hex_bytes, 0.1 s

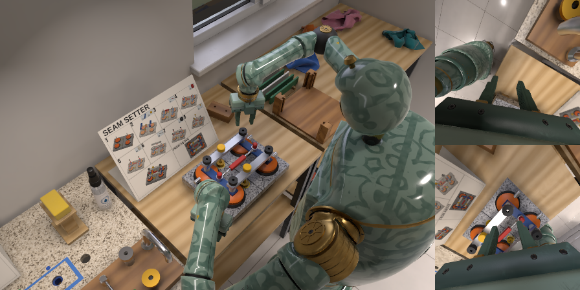R 114 904 866, 0 100 -1, 98 1 18, 40. L 1 982 473, 0 100 0, -88 0 48, 41. Base. Camera 1123, 2 77 64, 100 -2 0

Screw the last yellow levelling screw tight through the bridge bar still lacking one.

8588D47F47F4815733A40800800800800800800A15800800800
